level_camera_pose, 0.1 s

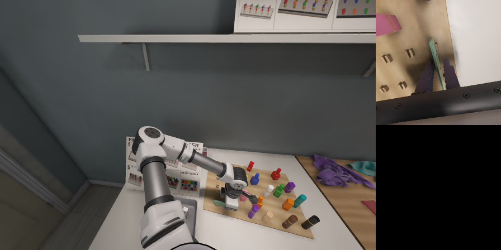R 192 668 281, 0 100 0, -24 0 -97, 20. Base. Camera 712, 0 57 82, 100 0 0
R548667320500600500476500403020 B500500500

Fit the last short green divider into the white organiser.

R548667320500600500476500403000
